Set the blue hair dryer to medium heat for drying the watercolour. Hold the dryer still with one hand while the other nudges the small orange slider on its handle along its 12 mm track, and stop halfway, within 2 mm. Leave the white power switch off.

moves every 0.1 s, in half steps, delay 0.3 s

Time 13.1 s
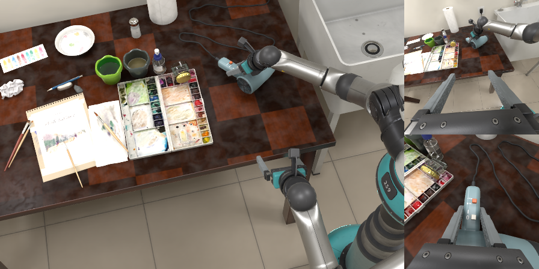C558 R512914569454579541570503571038e600870513 L536855447483558580598506517079e572852345

hold
R502504499501500502524
hold
hold
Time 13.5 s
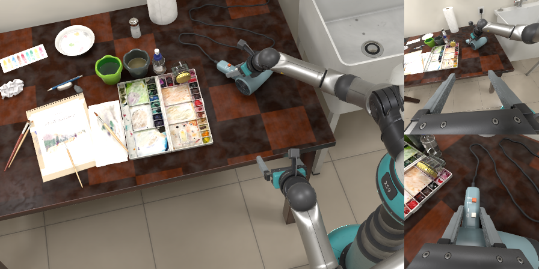C558 R512917570454579541570503571038e599870513 L536855447483558580598506517079e572852345

hold
hold
hold
R500498500
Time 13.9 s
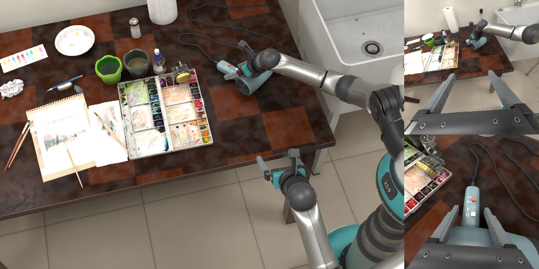C558 R512917569454578542570504571062e600870513 L536855447483558580598506517079e572852345

R500488500
R501472497
R501448496e509480522
R498428492e510470530
R491414490505504503500
R482408491511508507504
